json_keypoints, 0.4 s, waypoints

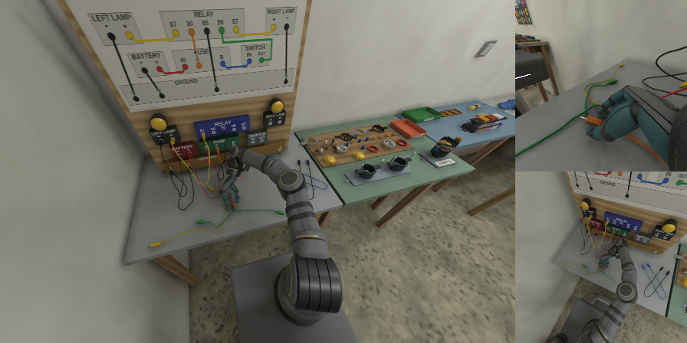R 435 136 17, -64 -19 -74, -27 96 -1, 16, tips 13 20 105, 13 59 105, 5 37 62. Base. Head -15 48. Camera 16 138 669, 65 -17 -74, -26 -97 0
{"arm": {"points": [511.6, 158.7, 106.6, 439.5, 119.3, 17.4, 429.9, 153.5, 17.2], "thumb": [12.8, 19.8, 104.8], "index": [13.1, 59.3, 105.4], "middle": [5.5, 36.6, 62.4]}, "base": [0.0, 0.0, 0.000], "head": [-0.260, 0.839]}

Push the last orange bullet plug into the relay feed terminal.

{"arm": {"points": [511.6, 158.7, 100.6, 439.1, 120.5, 11.4, 430.2, 152.4, 11.2], "thumb": [12.9, 22.9, 104.8], "index": [13.0, 56.7, 105.4], "middle": [5.5, 36.6, 62.6]}, "base": [0.0, -0.2, 0.000], "head": [-0.259, 0.839]}
